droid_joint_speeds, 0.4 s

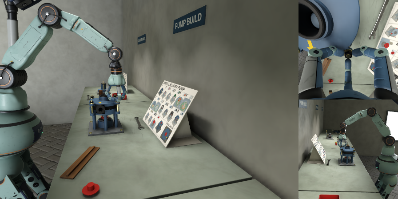R joints 11 28 93 2 53 13, 518 -99 1026, 1 1 -100, 91 -42 0, 23, tips 0 -19 132, 17 10 132, -17 9 133. Torso joints 312. Base. Camera 412 -1108 1258, 27 94 -22, 96 -27 1

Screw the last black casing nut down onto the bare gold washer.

[0.00, 0.00, -0.01, -0.01, 0.01, -2.15, 0.84, 0.000, 0.000, 0.000, 0.000, 0.000, 0.000, 0.000, 0.000, 0.000, 0.000, 0.000, 0.000, 0.000]
